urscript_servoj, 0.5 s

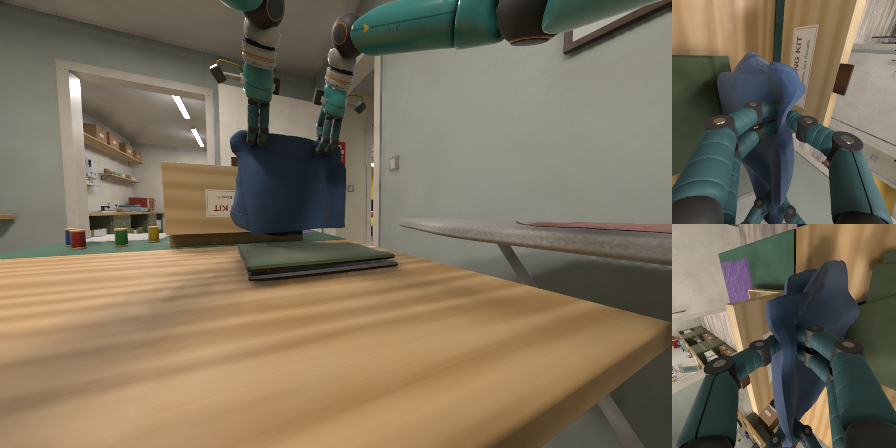R joints 142 58 -86 64 -92 69 32, 763 -172 277, 66 9 -75, -74 -10 -66, 3, tips 0 -10 143, 12 11 145, -12 10 145. L joints 155 27 -105 46 -85 73 60, 739 -8 279, 66 9 -74, 73 12 67, 2, tips 0 9 143, 12 -11 145, -12 -10 144. Torso joints 321. Base. Camera 175 -27 109, 95 -30 -6, -30 -95 0
servoj([2.4838, 1.0065, -1.4951, 1.1132, -1.5989, 1.2086, 0.5581]) # right
rq_move(249) # right
set_thumb([0.000, -0.010, 0.143]) # right
set_index([0.012, 0.011, 0.145]) # right
set_middle([-0.012, 0.010, 0.145]) # right
servoj([2.6966, 0.4711, -1.8281, 0.8008, -1.4757, 1.2724, 1.0392]) # left
rq_move(250) # left
set_thumb([0.000, 0.009, 0.143]) # left
set_index([0.012, -0.011, 0.145]) # left
set_middle([-0.012, -0.010, 0.144]) # left
set_torso([0.321])
set_base([0.000, 0.000, 0.0000])

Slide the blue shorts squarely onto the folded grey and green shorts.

servoj([2.4512, 1.0205, -1.4964, 1.1489, -1.6034, 1.1864, 0.5749]) # right
rq_move(255) # right
set_thumb([0.000, 0.012, 0.130]) # right
set_index([0.012, -0.007, 0.137]) # right
set_middle([-0.012, -0.009, 0.136]) # right
servoj([2.6789, 0.4887, -1.8392, 0.8653, -1.4922, 1.2489, 1.0870]) # left
rq_move(255) # left
set_thumb([0.000, -0.012, 0.131]) # left
set_index([0.012, 0.007, 0.136]) # left
set_middle([-0.012, 0.007, 0.136]) # left
